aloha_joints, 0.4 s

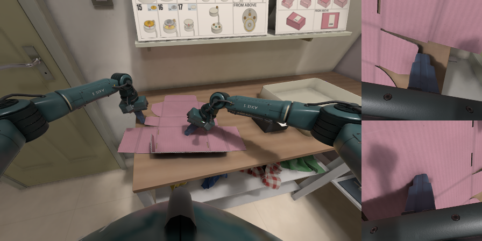R joints 79 29 -96 79 -72 53 -141, 522 -31 16, 0 55 -84, -3 84 55, 0. L joints 81 29 -89 60 -86 77 -149, 593 187 26, 1 -19 -98, -4 98 -19, 0. Torso joints 299. Base. Head 0 43. Camera 111 1 472, 73 0 -68, 0 -100 0
[1.407, 0.506, -1.551, 1.042, -1.502, 1.345, -2.593, 0.00, 1.375, 0.505, -1.670, 1.378, -1.258, 0.925, -2.468, 0.00, 0.299, 0.000, 0.000, 0.000, -0.002, 0.750]

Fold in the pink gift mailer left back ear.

[1.478, 0.398, -1.557, 1.027, -1.509, 1.414, -2.498, 0.00, 1.358, 0.490, -1.681, 1.359, -1.259, 0.928, -2.476, 0.00, 0.298, 0.000, 0.000, 0.000, -0.002, 0.750]
